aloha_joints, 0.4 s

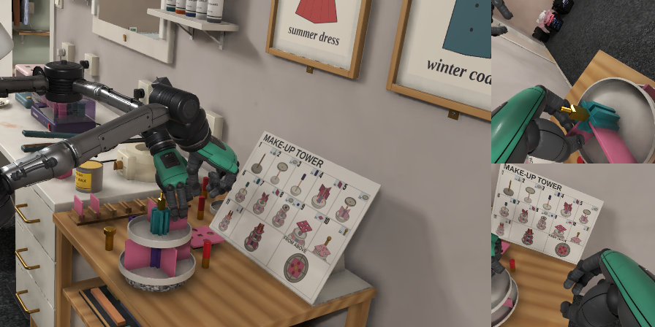R joints 140 79 -109 106 -78 64 -153, 538 -299 1029, -3 30 -95, 99 10 0, 16, tips 15 31 124, 24 62 125, 6 62 126, -10 40 66, -22 39 59. L joints 106 21 -93 88 93 -48 -23, 552 -103 892, 25 -1 -97, -7 100 -2, 4, tips 15 -37 124, 23 -56 125, 6 -55 125, -10 -43 56, -22 -42 51. Torso joints 169. Base. Camera 171 -1254 1432, 40 86 -32, 92 -38 11
[1.842, 0.358, -1.616, 1.540, 1.621, -0.833, -0.405, 0.04, 0.015, -0.037, 0.124, 0.023, -0.056, 0.125, 0.006, -0.055, 0.125, -0.010, -0.043, 0.056, -0.022, -0.042, 0.051, 2.446, 1.372, -1.910, 1.847, -1.365, 1.120, -2.663, 0.17, 0.015, 0.031, 0.124, 0.024, 0.062, 0.125, 0.006, 0.062, 0.126, -0.010, 0.040, 0.066, -0.022, 0.039, 0.059, 0.169, 0.000, 0.000, 0.000]

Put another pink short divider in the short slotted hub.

[1.842, 0.358, -1.615, 1.540, 1.621, -0.833, -0.405, 0.14, 0.015, -0.032, 0.124, 0.023, -0.061, 0.125, 0.006, -0.061, 0.125, -0.010, -0.040, 0.063, -0.021, -0.040, 0.057, 2.446, 1.372, -1.910, 1.847, -1.365, 1.120, -2.663, 0.17, 0.015, 0.032, 0.124, 0.024, 0.062, 0.125, 0.006, 0.062, 0.125, -0.010, 0.040, 0.066, -0.022, 0.039, 0.060, 0.169, 0.000, 0.000, 0.000]
